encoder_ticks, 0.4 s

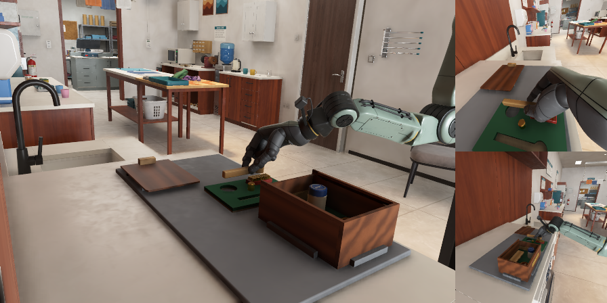R joints -11 4 100 -36 -65 100, 675 10 76, 61 20 -76, 32 -95 1, 1, tips 19 42 148, 22 70 150, 8 54 76, -14 51 67. Torso joints 824. Base. Camera 886 868 371, -16 -95 -28, -99 16 4
1927,2097,3182,1640,1314,3184,1,19,42,148,22,70,150,8,54,76,-14,51,67,824,0,0,2048

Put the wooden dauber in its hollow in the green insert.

1808,2088,3177,1564,1234,3310,0,21,54,145,23,58,146,8,53,76,-13,50,68,823,0,0,2048
